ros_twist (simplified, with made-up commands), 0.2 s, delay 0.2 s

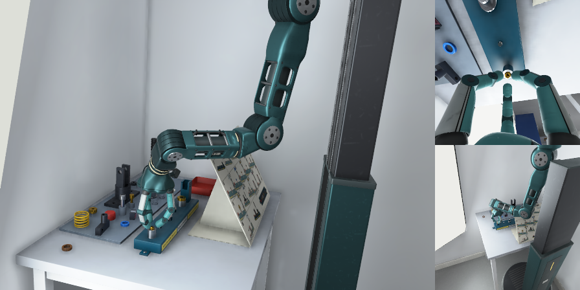R 391 145 77, 4 5 -100, -66 75 1, 19, tips 0 -18 152, 15 9 152, -15 9 152. Base. Camera 79 1100 563, 15 -96 -25, -98 -17 8

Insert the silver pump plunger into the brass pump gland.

twist: {linear: {x: -0.002, y: 0.000, z: 0.010}, angular: {x: 0.00, y: 0.00, z: 0.00}}
gripper: {position: 0.019}
thumb: {thumb_x: 0.000, thumb_y: 0.000, thumb_z: 0.000}
index: {index_x: 0.000, index_y: 0.000, index_z: 0.000}
middle: {middle_x: 0.000, middle_y: 0.000, middle_z: 0.000}
cmd_vel: {linear: {x: 0.000, y: 0.000}, angular: {z: 0.00}}
